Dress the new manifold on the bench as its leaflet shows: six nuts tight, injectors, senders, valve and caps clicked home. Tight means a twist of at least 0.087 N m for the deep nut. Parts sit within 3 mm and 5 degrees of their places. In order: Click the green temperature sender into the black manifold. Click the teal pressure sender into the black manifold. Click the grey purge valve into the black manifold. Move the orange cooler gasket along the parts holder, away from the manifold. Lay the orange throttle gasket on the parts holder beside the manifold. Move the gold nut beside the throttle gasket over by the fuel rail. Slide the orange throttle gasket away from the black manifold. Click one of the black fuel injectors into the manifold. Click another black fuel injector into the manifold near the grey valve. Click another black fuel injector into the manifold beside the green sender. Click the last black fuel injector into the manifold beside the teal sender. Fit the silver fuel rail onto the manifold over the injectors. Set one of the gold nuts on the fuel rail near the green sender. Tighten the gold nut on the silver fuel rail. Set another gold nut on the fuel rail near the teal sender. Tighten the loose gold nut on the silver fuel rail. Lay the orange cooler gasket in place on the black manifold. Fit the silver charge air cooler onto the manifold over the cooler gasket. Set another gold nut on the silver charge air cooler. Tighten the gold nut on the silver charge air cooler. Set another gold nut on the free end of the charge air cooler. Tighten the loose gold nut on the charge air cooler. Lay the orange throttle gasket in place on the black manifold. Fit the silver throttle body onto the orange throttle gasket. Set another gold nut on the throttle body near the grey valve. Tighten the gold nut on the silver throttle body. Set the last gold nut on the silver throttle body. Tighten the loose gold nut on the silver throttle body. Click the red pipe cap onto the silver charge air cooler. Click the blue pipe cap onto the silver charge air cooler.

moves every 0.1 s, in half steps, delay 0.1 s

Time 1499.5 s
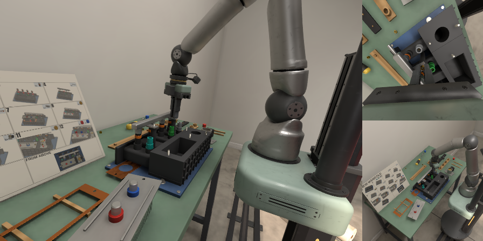C515 R498547422499600499553500415009e561428395

R503500503500598500500
R503500503500576500510
R504500501500544500506
hold
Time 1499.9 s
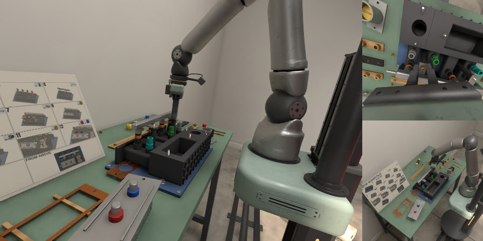C515 R499547423499600500490500400019e560428393

hold
R500500500500494500500
R500500500500460500500
R500500500500422500500
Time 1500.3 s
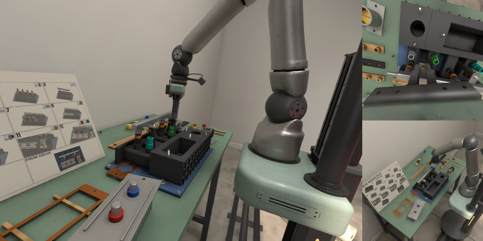C515 R499547423498600500493500400015e561428393

R500500502500400500500
R500500500500388500500
R498500500500384500500
R500500500500382500500
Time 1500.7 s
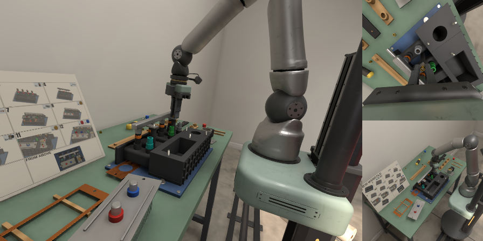C515 R499547423499600499565500424015e561428395

R500500500502382500500
R500500500502384500500
R500500500500382500500
R500502500500382498500
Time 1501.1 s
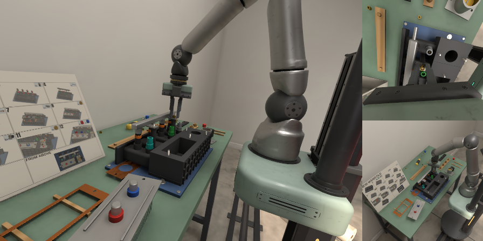C515 R499547423499600499600501502015e562428396

R500500500500382498500
R498500500500382500500
R500500500500384500500
R500500500500384500500
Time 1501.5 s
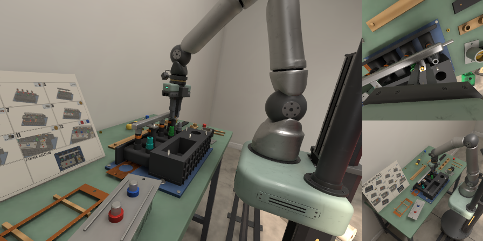C515 R499547423500600499561500579015e561428398

R500500500500382500500
R500500500500382500500
R500500500500384500500
R500500500500386500500
